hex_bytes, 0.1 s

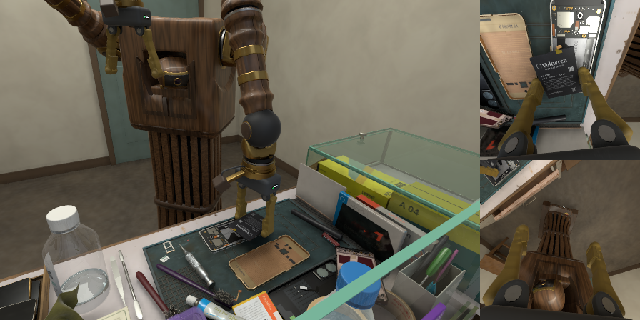R -233 73 608, 0 100 0, -97 0 24, 100. L 44 357 458, -1 100 0, -72 0 70, 61. Camera 397, 2 42 91, 100 -4 0

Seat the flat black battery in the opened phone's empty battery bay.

80080080080080080000081983080880080088F70A
